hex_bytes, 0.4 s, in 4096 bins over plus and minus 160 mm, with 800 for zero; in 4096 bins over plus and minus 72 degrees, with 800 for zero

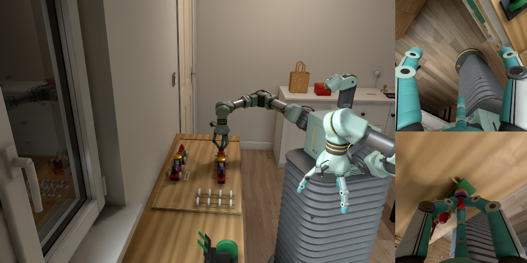R 140 820 1714, 0 100 0, 98 0 18, 12, tips 0 -15 145, 12 7 145, -12 7 145. L 406 565 836, 0 100 0, -96 0 29, 142, tips 0 82 147, 71 -41 147, -71 -41 147. Base. Camera 1697, 0 39 92, 100 0 0

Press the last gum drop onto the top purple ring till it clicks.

7EB80B8A6800800800FFF8008117F88008008008028007FF80E7E8803800800800000800800800800800800800800800800800800
